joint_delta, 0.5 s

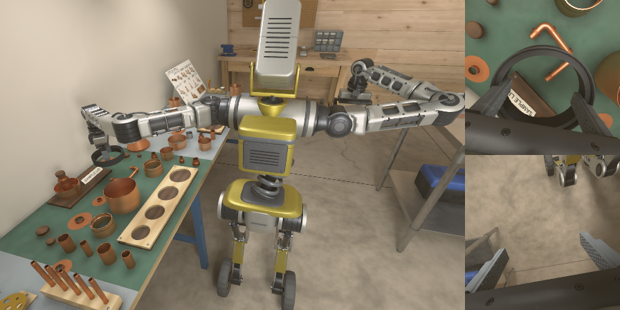R joints -4 100 31 135 -63 102 -129, 262 -307 278, 0 0 -100, 0 100 0, 110. L joints 89 135 -94 75 -88 86 -113, -17 707 131, 0 0 -100, -80 -60 0, 91. Torso joints 366. Base. Camera -725 -48 720, 80 20 -57, 23 -97 -2

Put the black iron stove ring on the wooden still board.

R500497499500498502499500 L498501504503500502501504 B505500500
